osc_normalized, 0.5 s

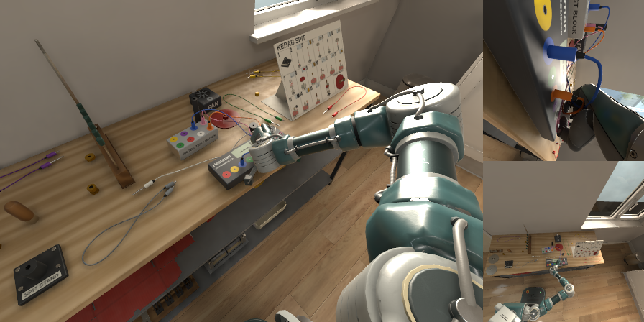R 547 -421 48, 13 -80 -58, 99 16 0, 0, tips 15 36 106, 18 57 109, 6 46 63, -10 43 56, -22 42 51. Base. Camera 119 -43 595, 57 -33 -76, -51 -86 0

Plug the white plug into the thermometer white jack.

[-0.006, 0.003, -0.034, 0.000, 0.000, 0.000, 0.99, 0.000, 0.000, 0.000, 0.000, 0.000, 0.000, 0.000, 0.000, 0.000, 0.000, 0.000, 0.000, 0.000, 0.000, 0.000, -0.001, 0.000, -0.001]
